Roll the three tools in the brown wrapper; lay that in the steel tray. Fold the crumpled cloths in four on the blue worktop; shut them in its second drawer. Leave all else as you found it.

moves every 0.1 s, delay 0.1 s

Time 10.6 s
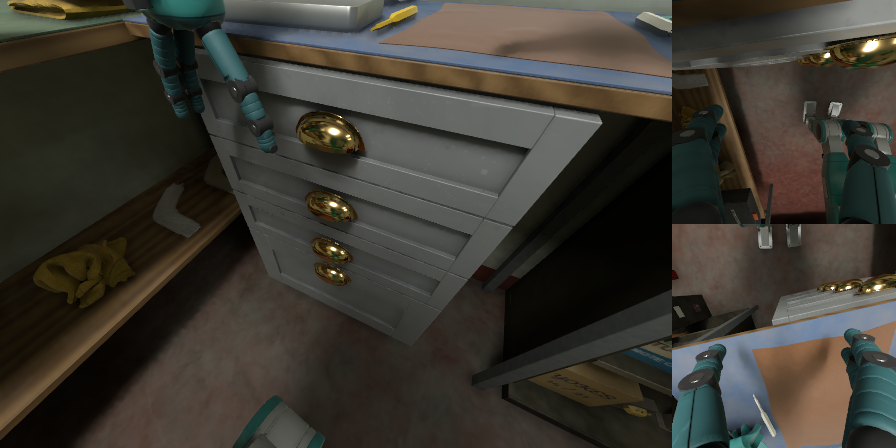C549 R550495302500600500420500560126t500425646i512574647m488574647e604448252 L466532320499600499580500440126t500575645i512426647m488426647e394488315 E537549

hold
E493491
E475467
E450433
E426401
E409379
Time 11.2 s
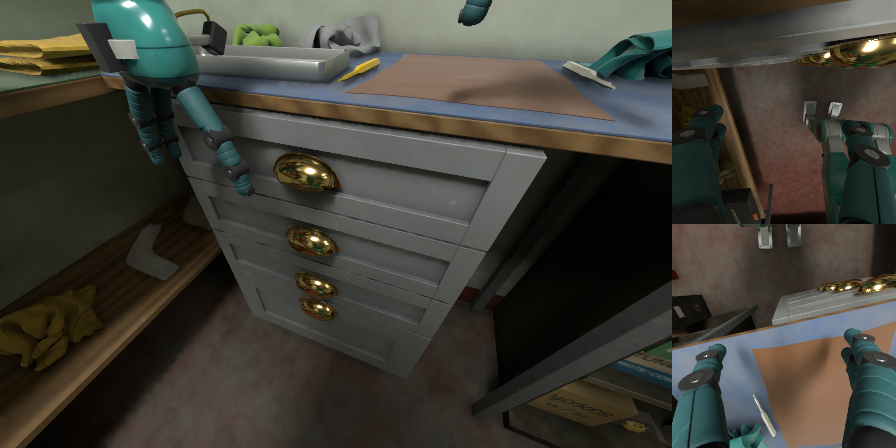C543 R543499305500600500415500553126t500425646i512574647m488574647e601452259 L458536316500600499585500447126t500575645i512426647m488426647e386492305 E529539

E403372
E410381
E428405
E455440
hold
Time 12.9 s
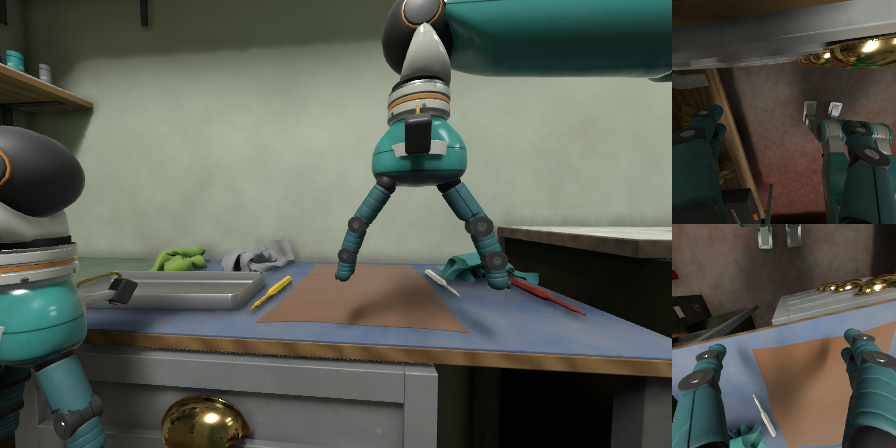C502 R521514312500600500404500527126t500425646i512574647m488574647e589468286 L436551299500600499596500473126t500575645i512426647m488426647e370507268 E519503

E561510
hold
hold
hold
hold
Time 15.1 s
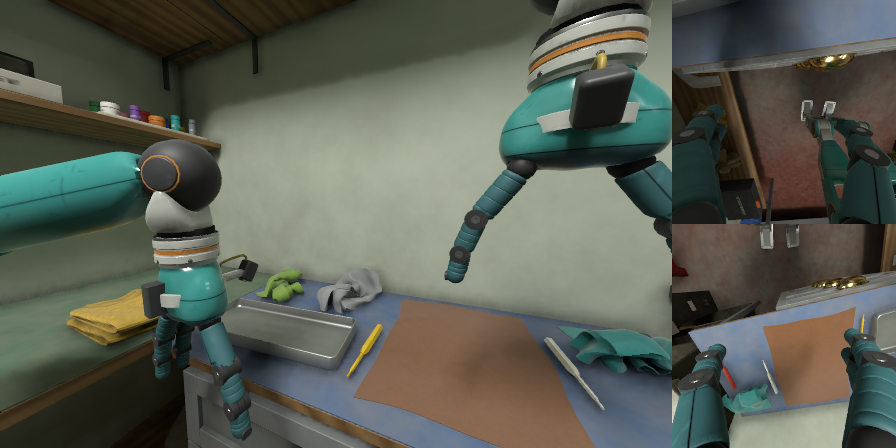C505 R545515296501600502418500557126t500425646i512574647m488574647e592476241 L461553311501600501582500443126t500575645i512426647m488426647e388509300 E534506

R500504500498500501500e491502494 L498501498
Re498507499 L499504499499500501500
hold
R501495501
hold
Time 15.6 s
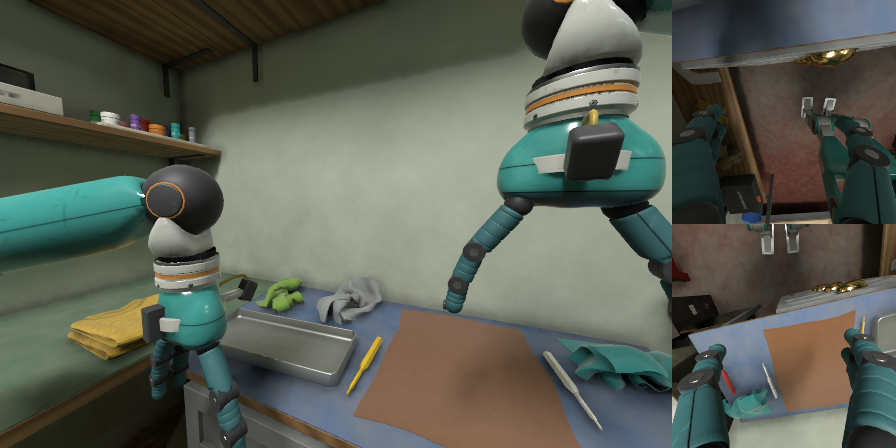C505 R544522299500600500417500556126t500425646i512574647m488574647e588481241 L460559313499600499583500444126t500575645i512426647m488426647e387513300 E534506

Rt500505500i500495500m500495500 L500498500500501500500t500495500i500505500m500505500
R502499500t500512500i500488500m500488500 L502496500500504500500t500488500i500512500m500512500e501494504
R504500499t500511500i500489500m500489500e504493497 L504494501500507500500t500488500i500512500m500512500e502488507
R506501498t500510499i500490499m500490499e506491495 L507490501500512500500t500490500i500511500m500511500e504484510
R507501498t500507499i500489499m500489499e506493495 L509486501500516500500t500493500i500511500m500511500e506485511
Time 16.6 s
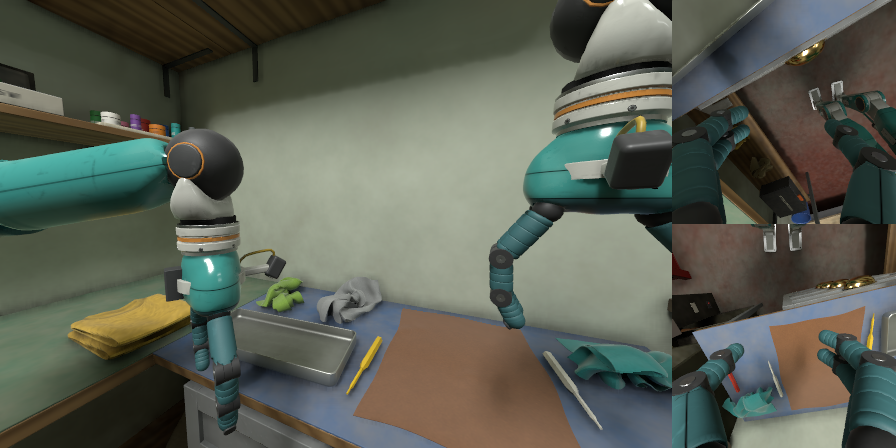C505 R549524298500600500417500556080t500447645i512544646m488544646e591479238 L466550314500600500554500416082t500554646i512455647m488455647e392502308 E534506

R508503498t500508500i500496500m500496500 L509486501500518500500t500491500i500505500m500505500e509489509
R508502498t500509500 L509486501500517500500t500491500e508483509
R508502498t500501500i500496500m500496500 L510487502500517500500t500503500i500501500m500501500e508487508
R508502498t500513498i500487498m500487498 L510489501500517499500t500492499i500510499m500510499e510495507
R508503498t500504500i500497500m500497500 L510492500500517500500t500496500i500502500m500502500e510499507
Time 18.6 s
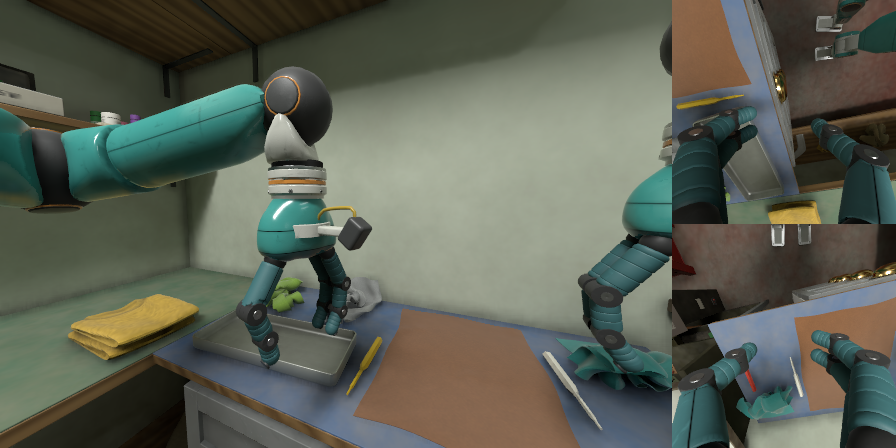C505 R567530294500600500417500556060t500461646i512538647m488538647e600482228 L489537314500600500432500426060t500539646i512462647m488462647e416493322 E534506

R509502498 L512496500500518500500e510491504
R509503498 L511497498500518500500
R508503498 L511498498500517500500
R507502499 L510498499500517500500
R508503499 L510498499500517500500
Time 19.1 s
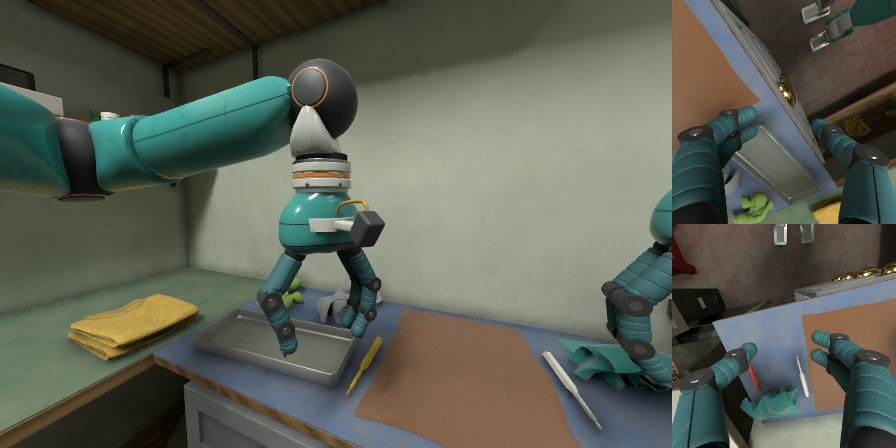C505 R572531293500600500417500556060t500461646i512538647m488538647e602483225 L496536313500600500410500456060t500539646i512462647m488462647e423489324 E534506

R508503498 L508499499500517500500
R508502498 L508500498501517500500
R508502498 L508501498501517500500
R508503498 L507501499500518500500
R508503499 L507501499500518500500
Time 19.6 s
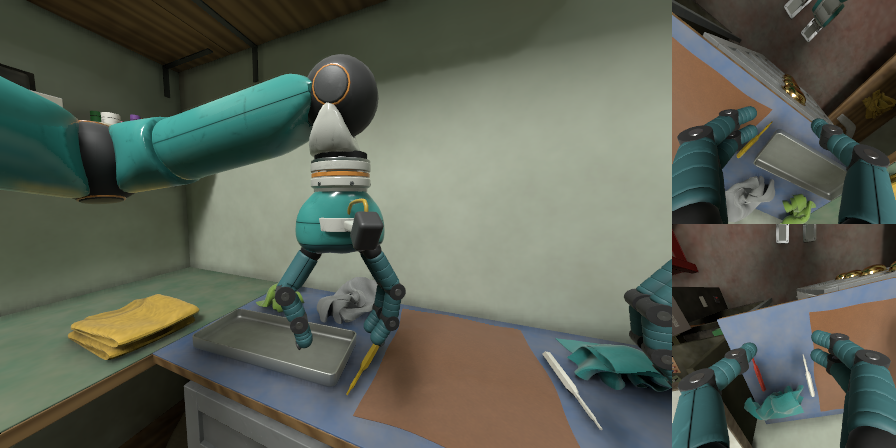C505 R576533292500600500417500556060t500461646i512538647m488538647e604484223 L500536312500600500401500483060t500539646i512462647m488462647e427490324 E534506

R508503499 L507500498500517500500
R509503498 L507500498500517500500
R509502498 L507501498500517500500
R508502498 L508501498500517500500
R508503498 L508500499500517500500
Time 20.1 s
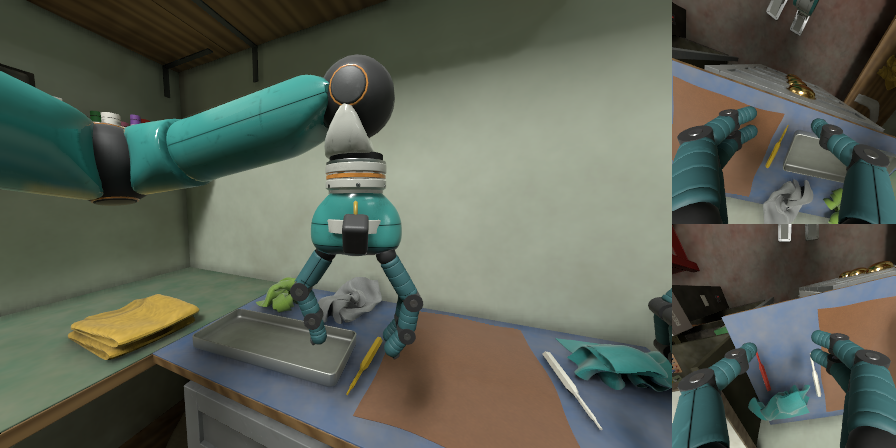C505 R580534291500600500417500556060t500461646i512538647m488538647e605484221 L504536311500600500401500516060t500539646i512462647m488462647e431490325 E534506

R508503498 L507500499500517500500
R508502498 L507501498500518500500
R508502498 L507501498500518500500
R508503498 L507501498500516500500
R506503499 L505500499500512500500
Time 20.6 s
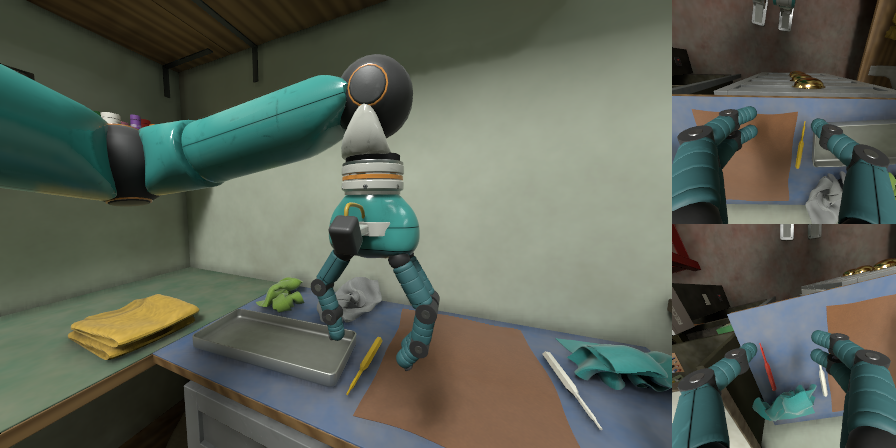C505 R585536290500600500417500556060t500461646i512538647m488538647e606485219 L508536311500600500412500547060t500539646i512462647m488462647e435491325 E534506

R503501499 L503500499500509500500
R501500500
L501500500
hold
R500500500 L500500500
B501500501
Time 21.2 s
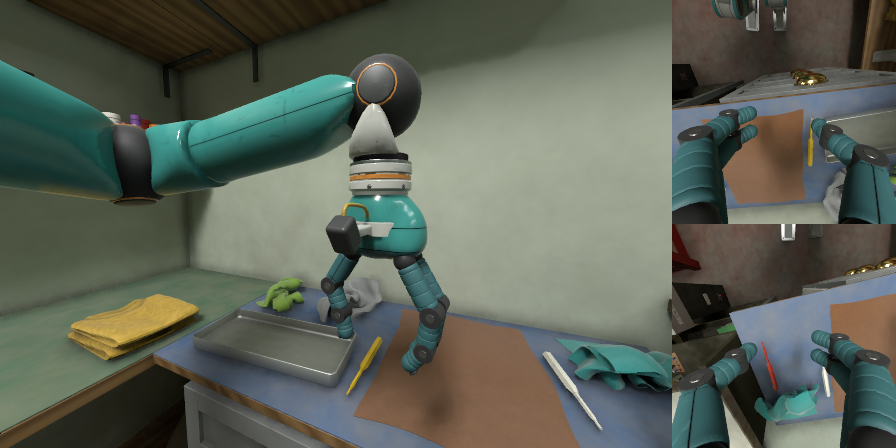C505 R586536290500600500417500556060t500461646i512538647m488538647e607485218 L509536310500600500417500556060t500539646i512462647m488462647e437491325 E534506

B509500505
B523501513
L502501503500500500500 B538502522
L503503505 B550503529
B557503533
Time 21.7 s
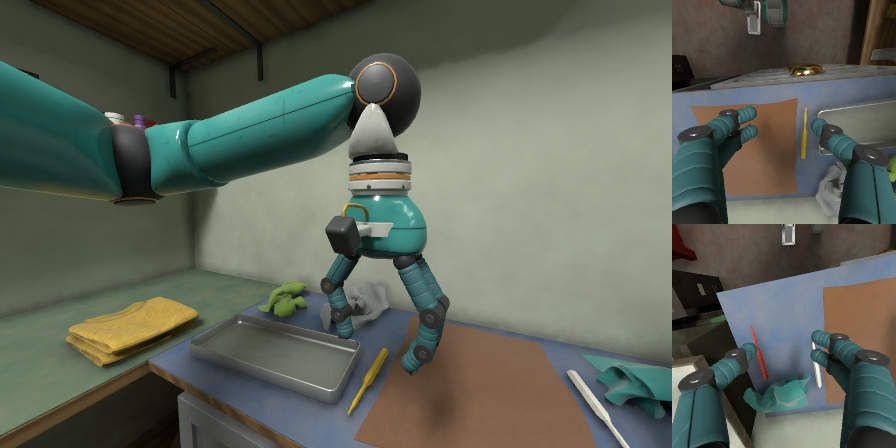C505 R588536290500600501417500556060t500461646i512538647m488538647e608485216 L511536311500600500417500556060t500539646i512462647m488462647e439490323 E534506

B558503533
B553503531
B544503526
B532502520
B518501511
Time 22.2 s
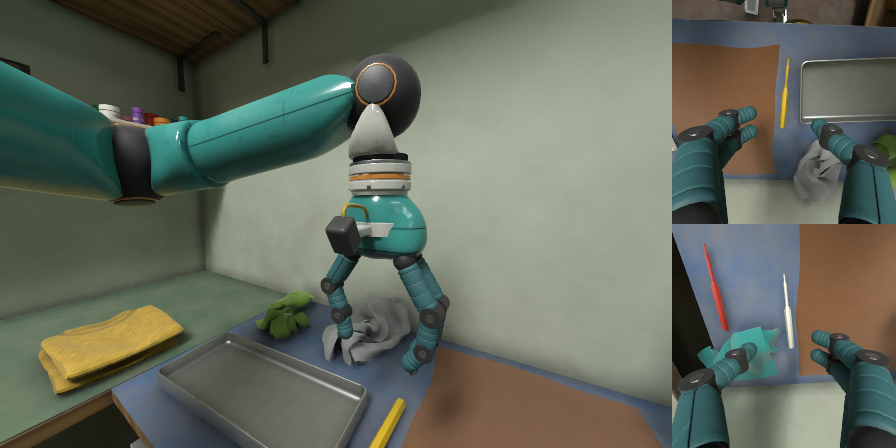C505 R585536289500600500417500556060t500461646i512538647m488538647e606485217 L509536309500600500417500556060t500539646i512462647m488462647e436490322 E534506

hold
hold
hold
hold
hold
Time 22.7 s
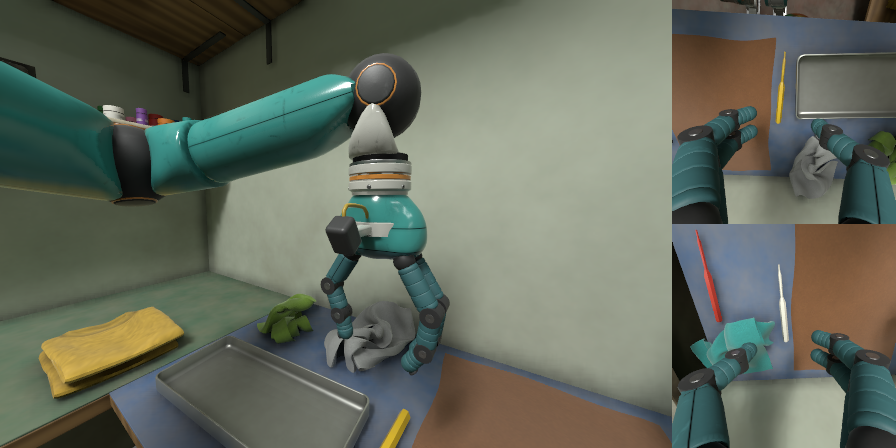C506 R584536285500600500418500558060t500461646i512538647m488538647e604485214 L508536307500600500418500558060t500539646i512462647m488462647e436490323 E534506

hold
hold
hold
hold
hold
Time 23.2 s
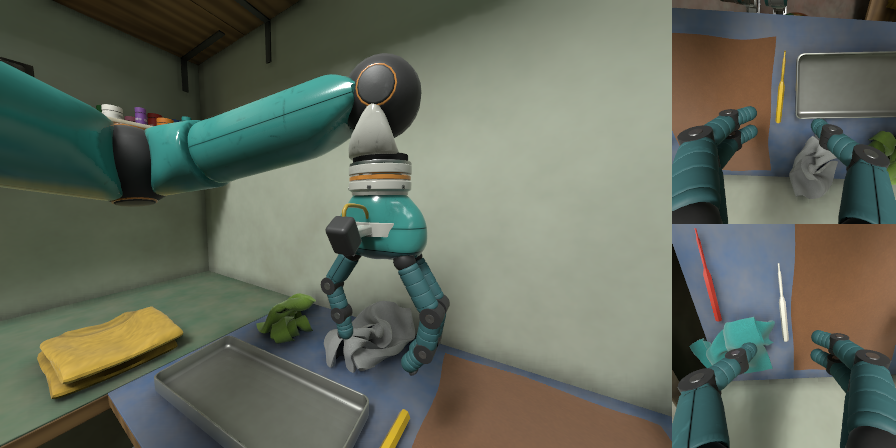C505 R587535289500600500418500557060t500461646i512538647m488538647e607484217 L510535310500600500418500557060t500539646i512462647m488462647e438489325 E534506

E492509
E470533
E439566
E411596
E396612
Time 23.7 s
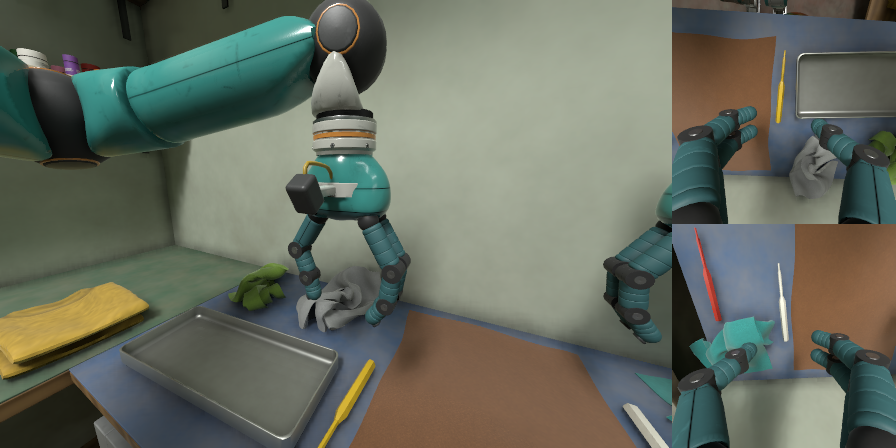C512 R581534296500600500412500548060t500461646i512538647m488538647e609483227 L503534309500600500412500548060t500539646i512462647m488462647e430488317 E526515

E400608
E421586
hold
hold
hold
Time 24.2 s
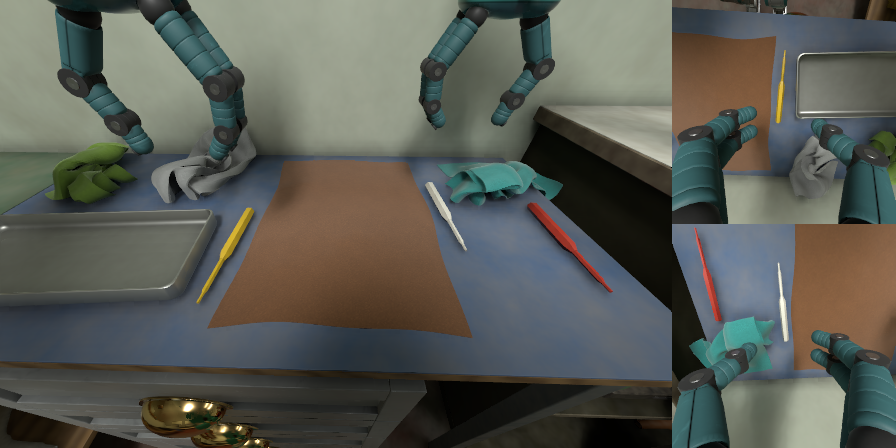C541 R541523326500600500400500503060t500461646i512538647m488538647e596472276 L465523302500600500400500503060t500539646i512462647m488462647e396477276 E501542

hold
hold
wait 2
R500503500t500506500i500494500m500494500 L501503501t500494500i500506500m500506500
R500507501500499500500t500512500i500488500m500488500 L501507503500501500500t500488500i500512500m500512500
R500514501t500512500i500488500m500488500 L502513505t500488500i500512500m500512500
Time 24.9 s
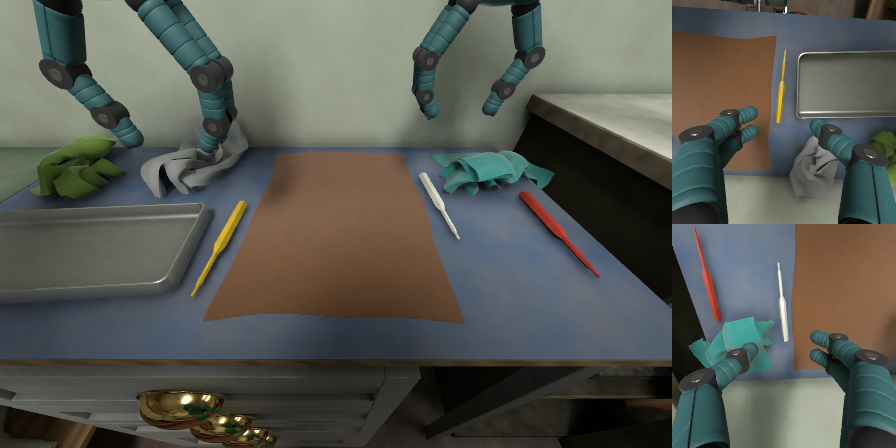C543 R538523327500600500400500501055t500464646i512535647m488535647e595472279 L463524302500600500400500501054t500536646i512465647m488465647e395477273 E500543

R500518502500499500500t500511500i500489500m500489500 L503517506500502500500t500488500i500512500m500512500
R501520502500498500500t500509498i500493499m500493499 L503519507500502500500t500491498i500507499m500507499
R501520502t500503500i500497500m500497500 L503519507500502500500t500497500i500503500m500503500
R500519501500498500500t500508498i500494499m500494499 L503519506500502500500t500492498i500505499m500505499
R500520501t500516494i500487496m500487496 L503520506t500483494i500513496m500513496
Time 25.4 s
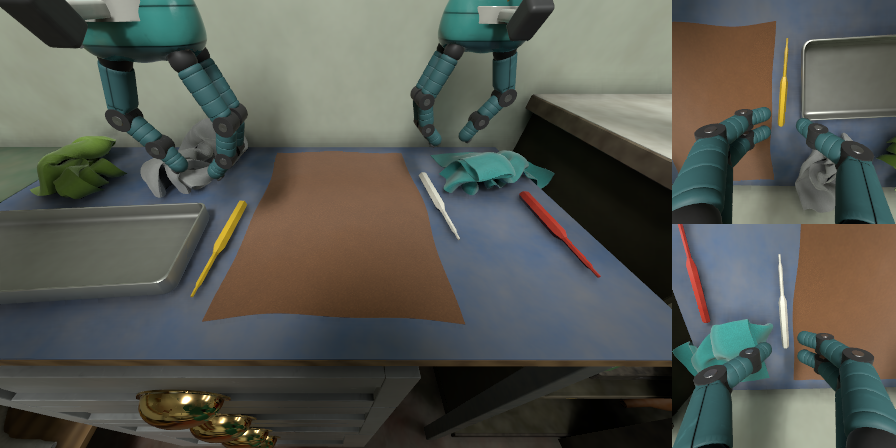C543 R538533328500600500400500498028t500478645i512523646m488523646e595476279 L464533305500600499400500504027t500522645i512478646m488478646e397482274 E500543

R500520501t500499500i500500501m500500501 L502519505501501500500t500497499i500503499m500503499
R500520501t500493502i500504501m500504501 L501520504t500506502i500497501m500497501
R500520500i500506502m500506502 L501520503500501500500
R500519500 L500519502
R500515500 L500515501
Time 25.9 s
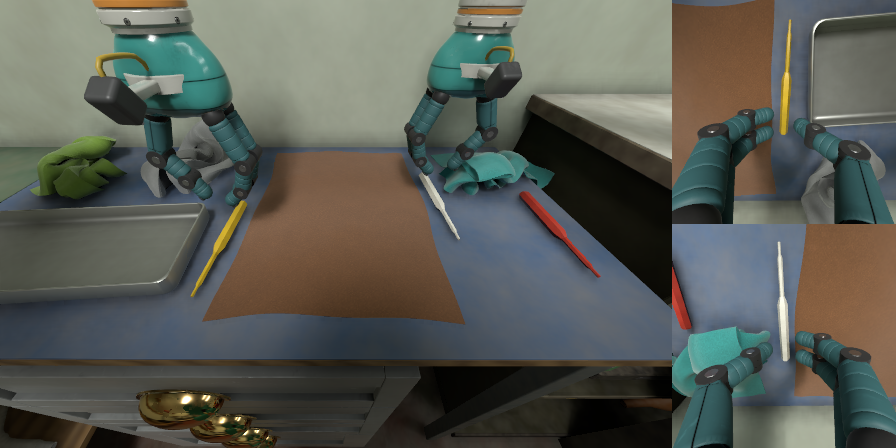C543 R538545328500600500400500497026t500478645i512521647m488521647e593483278 L465545307500600500400500506023t500520645i512480646m488480646e399488273 E500543

R500510500 L500511500
R500505500500499500500 L500505500
hold
L500500500
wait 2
R500500499 L500501500
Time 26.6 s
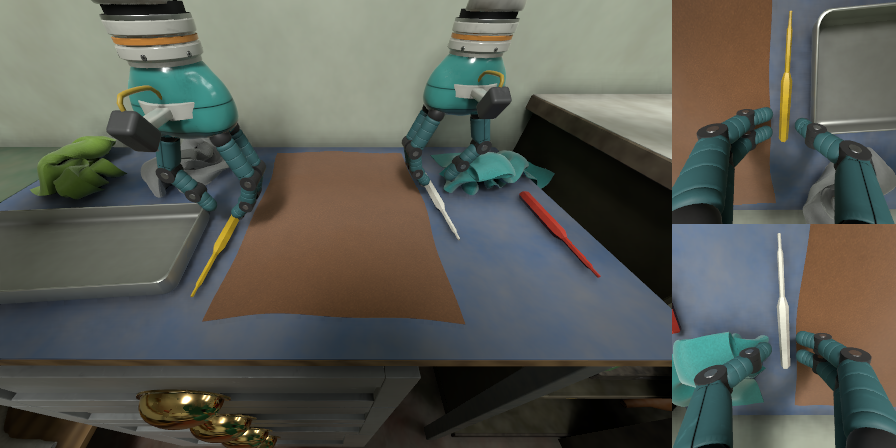C543 R538548328500600500400500496026t500478645i512521647m488521647e593484278 L465548307500600500400500506024t500521645i512480646m488480646e399489273 E500543

R500502497 L500503500
R500504495 L500505500
R500505494 L500506500
R500505494 L500506500
R500505494 L500506500
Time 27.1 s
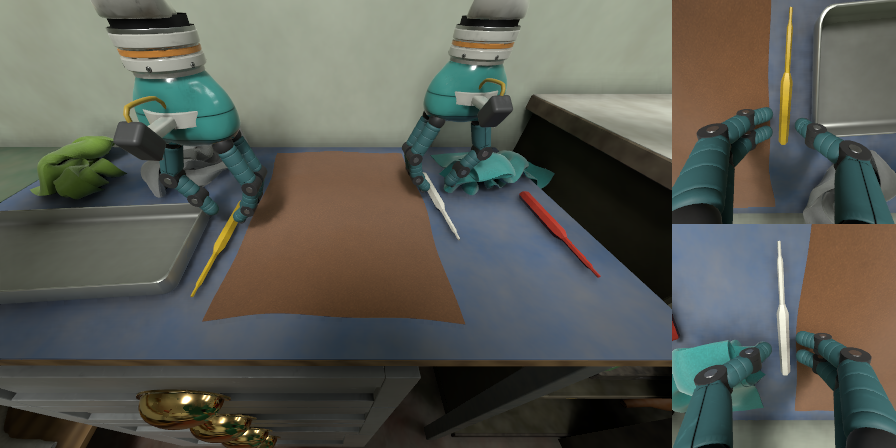C543 R538549326500600500400500496026t500478645i512521647m488521647e594485277 L465550307500600500400500506024t500521645i512480646m488480646e399490273 E500543

R500506496 L500506500
R500507497 L500507500
R500507497 L500507500
R500507498 L500506500
R500506499 L500504500
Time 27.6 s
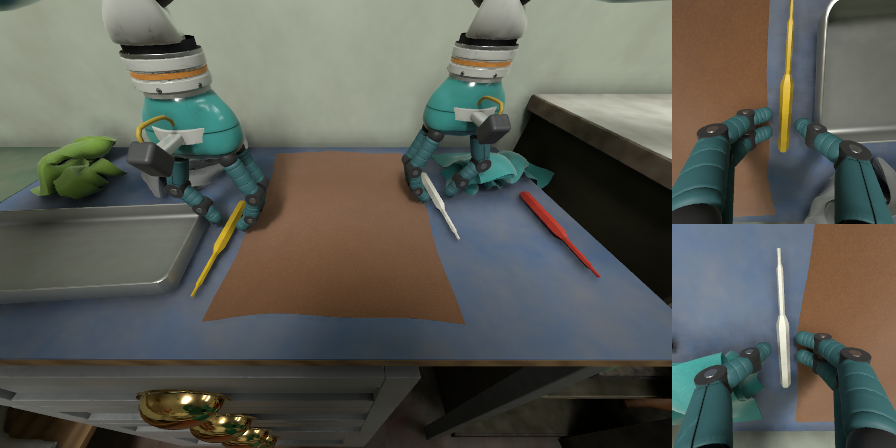C543 R538553324500600500400500496026t500478645i512521647m488521647e595487276 L465553307500600500400500506024t500521645i512480646m488480646e400492272 E500543

R500505500 L500503500
Lt500501500
hold
Ri500502501m500502501
Lt500502501
Rt500503501i500498501m500498501 Lt500498501i500503501m500503501
Rt500504501i500496501m500496501 Lt500497501i500504501m500504501
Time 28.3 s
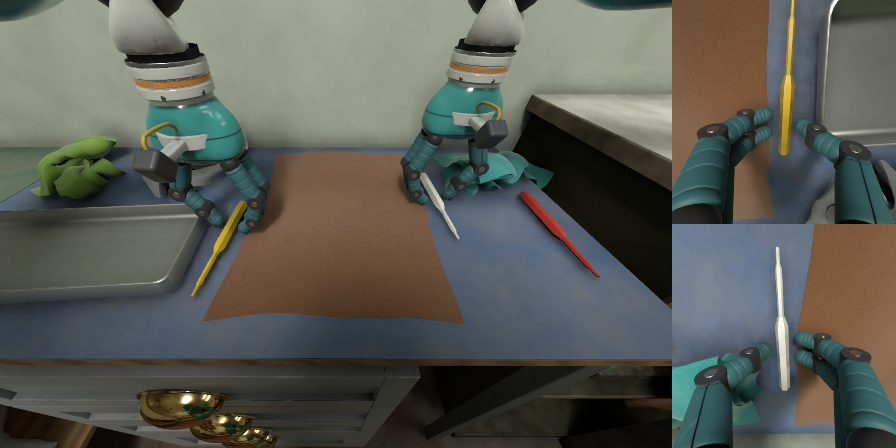C543 R538554324499600500400499496026t500478645i512520646m488520646e595488276 L465554307500600500400500506024t500520645i512480646m488480646e400493272 E500543

Rt500505500 Lt500496500i500505500m500505500
Rt500506500i500495500m500495500 Lt500495500i500506500m500506500
Rt500506500i500494500m500494500 Lt500495500i500506500m500506500
Rt500506500i500494500m500494500 Lt500495500i500506500m500506500
Rt500506500i500494500m500494500 Lt500499500i500501500m500501500
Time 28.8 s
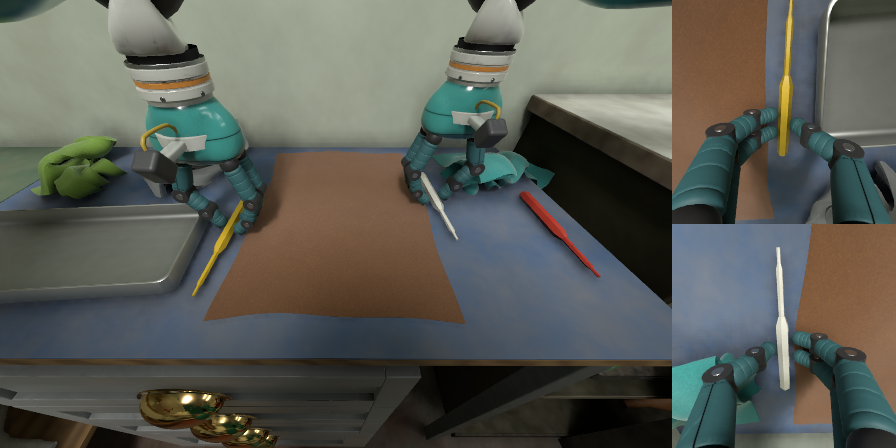C543 R538553324499600500400499496017t500483646i512517647m488517647e595488276 L465554307500600500400500506011t500515646i512486647m488486647e400493272 E500543

Rt500506499i500499499m500499499 L500500501t500496498i500503498m500503498
Rt500502499i500497499m500497499 Lt500492496i500506497m500506497
Rt500505498i500493498m500493498 Lt500489495i500508496m500508496
Rt500508496i500490497m500490497 Lt500490496m500507497
Rt500510496i500489497m500488497 Lm500507497
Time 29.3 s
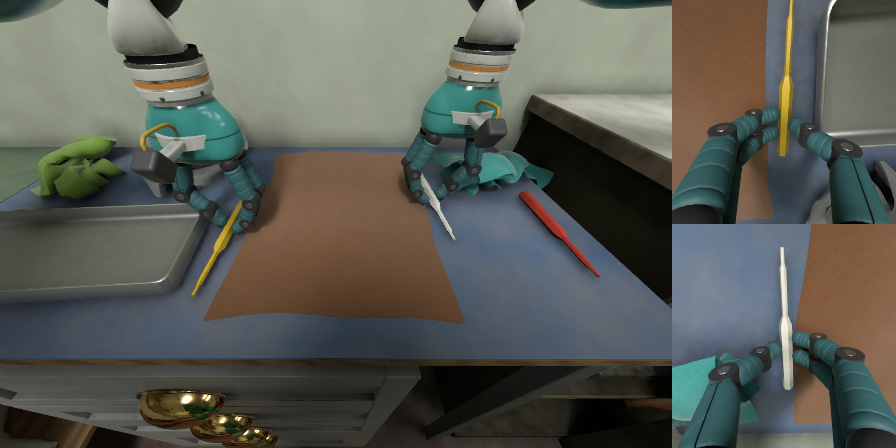C543 R537553324499600500400499496011t500489646i512517647m488517647e595488276 L465554307500600500400500506009t500513645i512488647m488488646e400493272 E500543

hold
hold
hold
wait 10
L501501501
hold
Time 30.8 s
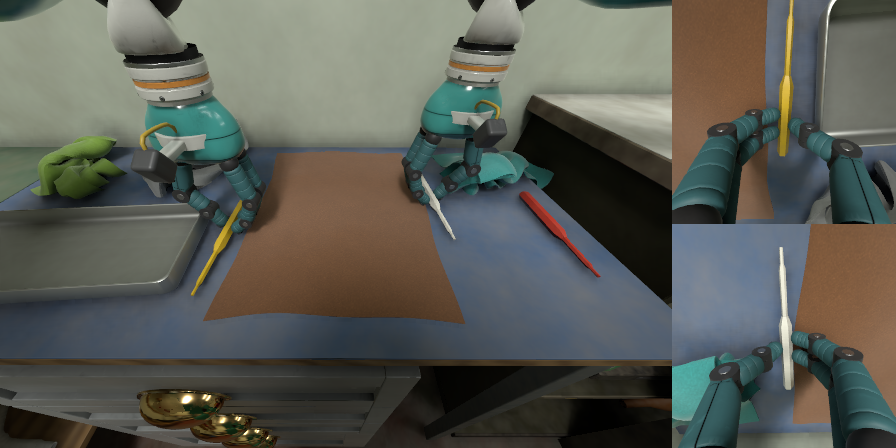C543 R537553324499600500400499496009t500490645i512516647m488516647e595488276 L465554307500600500400500506008t500513645i512488646m488488646e400493272 E500543

hold
hold
R504503500 L501498500
R504501500 L501496500
R504497500 L500493500
R502493500 L500491500
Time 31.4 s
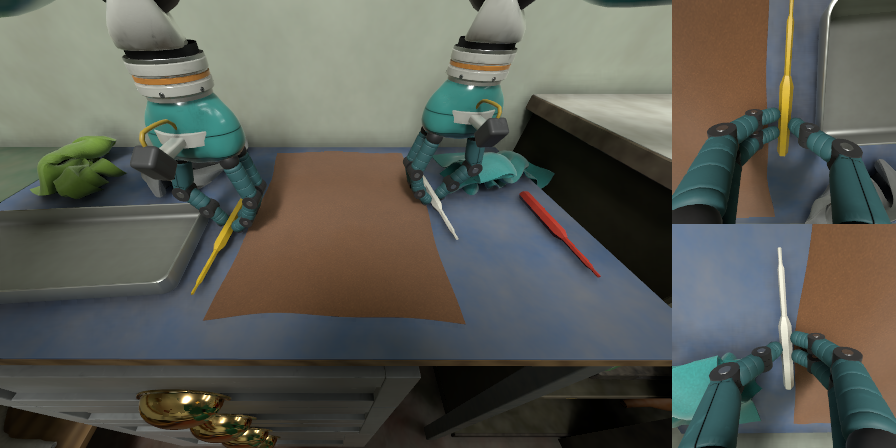C543 R538553324499600500400499496008t500490645i512515647m488515647e595488276 L466553307500600500400500506008t500513645i512488646m488488646e400492272 E500543

R500490500 L501490500
R500490500 L500491500
R500491500 L500491500
R500491500 L501491500
R500490500 L501491500
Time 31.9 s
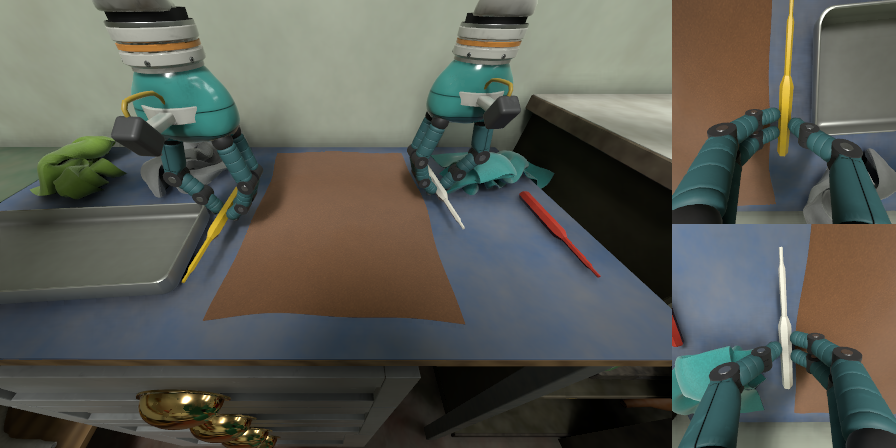C543 R538548324500600500400500496008t500489645i512515647m488514647e596485276 L466548307500600500400500506008t500513645i512488646m488488646e399489273 E500543

R500490500 L500490500
R500491500e501492502 L500490500
R500492500 L501491499
R500493500 L500494499
R500495500 L500495500
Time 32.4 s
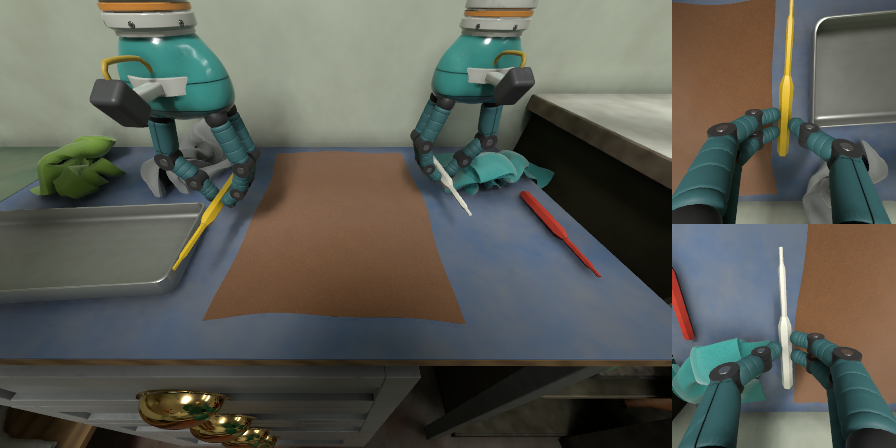C543 R538543324500600500400500496008t500489645i512515647m488514647e596482277 L466543307500600500400500506008t500513645i512488646m488488646e399487274 E500543

R500498500
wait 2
R500500500
hold
R499500500500499500500 L500500500500501500500
R497500499500496500500 L499500500500504500500
